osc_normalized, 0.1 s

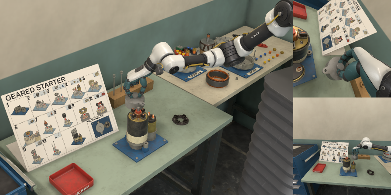R 469 -501 147, 0 0 -100, 88 -48 0, 18, tips 15 30 124, 23 64 125, 6 63 125, -10 42 56, -22 42 51. Base. Camera 1197 760 1107, -44 -71 -56, -86 50 5

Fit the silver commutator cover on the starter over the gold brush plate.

[0.028, 0.060, 0.125, -0.001, -0.001, -0.010, 0.93, 0.000, 0.000, 0.000, 0.000, 0.000, 0.000, 0.000, 0.000, 0.000, 0.000, 0.000, 0.000, 0.000, 0.000, 0.000, 0.000, 0.000, 0.000]
